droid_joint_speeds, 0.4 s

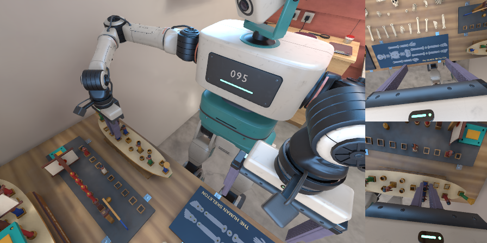R joints 97 76 -106 119 -94 83 43, 371 -357 90, -1 -3 -100, 0 -100 3, 18. L joints 106 48 -82 117 -71 103 -108, 371 190 266, 0 0 -100, 0 -100 0, 128. Torso joints 330. Base. Camera 560 134 644, -55 -42 -72, -63 78 3

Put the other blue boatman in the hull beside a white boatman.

[0.00, 0.00, 0.00, 0.00, 0.00, 0.00, 0.00, 0.77, 0.00, 0.00, 0.00, 0.00, 0.00, 0.00, 0.00, 0.00, 0.000, 0.000, 0.000, 0.000]
